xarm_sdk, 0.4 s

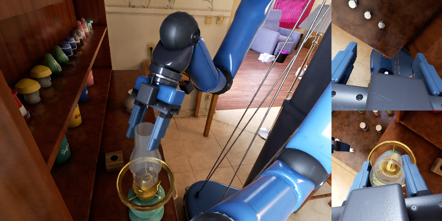R 529 181 314, 35 32 -88, 68 -73 0, 50. L 459 398 103, 0 0 -100, 43 -90 0, 94. Base. Camera 547 471 586, -18 -80 -57, -98 18 6
right.set_servo_cartesian([529.3, 181.4, 314.1, 179.9, -28.5, 43.1])
right.set_gripper_position(448)
left.set_servo_cartesian([458.9, 397.8, 102.7, -179.9, -0.1, 25.6])
left.set_gripper_position(850)
base.move(0.0, 0.0, 0.0)

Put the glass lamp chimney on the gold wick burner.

right.set_servo_cartesian([528.2, 180.2, 290.6, 179.9, -28.5, 43.1])
right.set_gripper_position(368)
left.set_servo_cartesian([458.8, 397.5, 102.9, -179.9, -0.1, 25.6])
base.move(0.2, 0.0, 0.0)
